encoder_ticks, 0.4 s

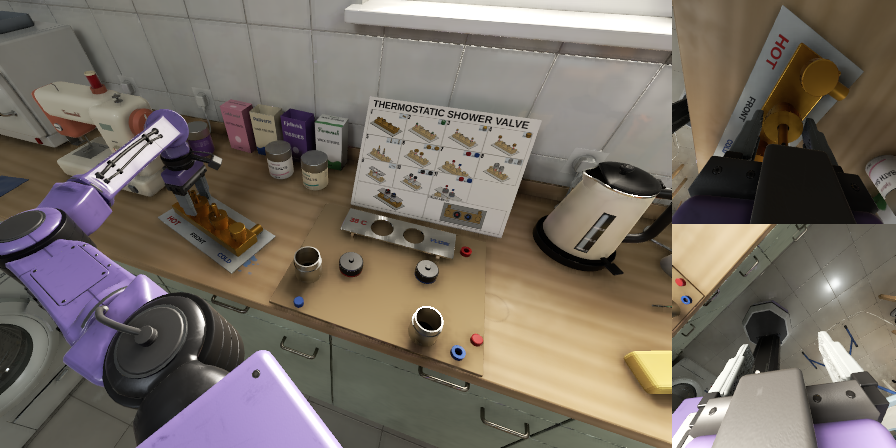R joints 152 65 58 127 -16 -119 97, 354 -234 268, 0 0 -100, 0 -100 0, 94. L joints 99 112 82 76 -58 -109 121, 240 748 72, 0 0 -100, 85 53 0, 57. Torso joints 766. Base. Head 47 46. Camera 105 60 604, 47 51 -72, 74 -68 0
3775,2789,2707,3495,1867,694,3154,94,3172,3326,2984,2908,1383,808,3419,57,766,0,0,2048,2587,2568

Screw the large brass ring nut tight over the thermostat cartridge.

3776,2789,2707,3495,1867,694,3154,94,3198,3331,2972,2913,1375,799,3229,41,766,0,0,2048,2587,2568
